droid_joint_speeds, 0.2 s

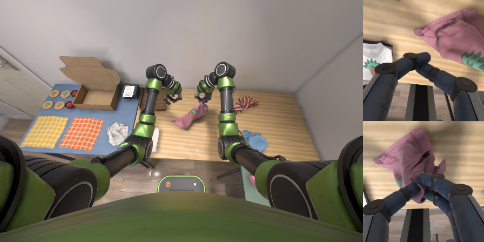R joints -2 23 93 43 -108 109, 588 -129 275, 0 0 -100, 0 -100 0, 0, tips 0 -11 144, 12 1 146, -12 1 145. L joints -12 23 93 40 -102 116, 578 44 274, 0 0 -100, 0 -100 0, 0, tips 0 -2 139, 12 1 145, -12 -29 147. Torso joints 773. Base. Head 0 63. Camera 99 0 958, 45 0 -89, 0 -100 0

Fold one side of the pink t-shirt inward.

[0.00, -0.01, -0.02, 0.00, 0.01, -0.02, 1.00, 0.000, 0.000, 0.000, 0.000, 0.000, 0.000, 0.000, 0.000, 0.000, 0.00, 0.00, -0.02, 0.00, 0.02, -0.01, 1.00, 0.000, 0.000, 0.000, 0.000, 0.000, 0.000, 0.000, 0.000, 0.000, 0.091, 0.000, 0.000, 0.00, 0.00, 0.00]
